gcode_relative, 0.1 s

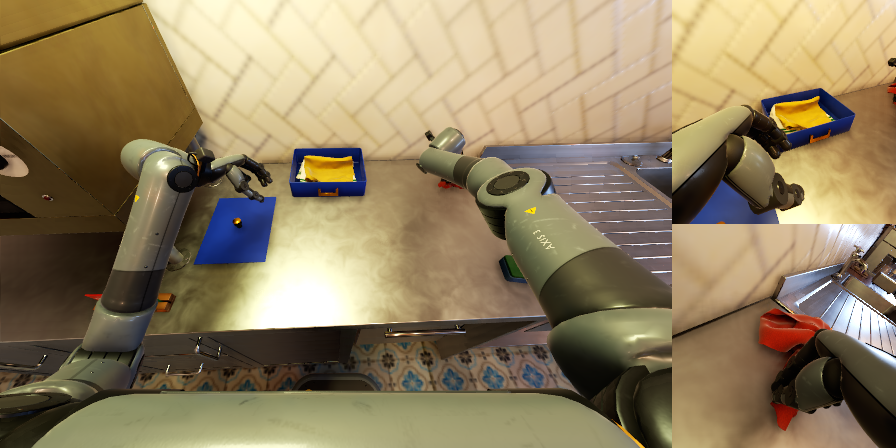R 774 -408 920, 15 4 -99, 26 -97 0, 0, tips 16 41 124, 24 50 125, 6 49 125, -13 41 65. L 549 187 1078, -2 -57 -82, -100 4 0, 45, tips 17 -16 124, 26 -77 125, 6 -77 125, -13 -40 67. Base. Head 0 52. Camera 125 0 1466, 62 0 -78, 0 -100 0

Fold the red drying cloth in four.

T1 M100 (ring) 0.0 0.1 -1.7
T2 G91 G1 X0.0 Y0.0 Z0.0 A0.0 B0.0 C0.0 S44.5
